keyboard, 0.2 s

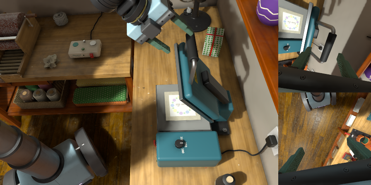R -447 252 26, 0 100 0, 84 0 54, 110. L 58 404 415, 69 72 -1, 72 -69 7, 66. Camera 1591, -8 84 54, 100 10 0

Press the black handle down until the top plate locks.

L> d31 f22 w2 i2 e2 l1
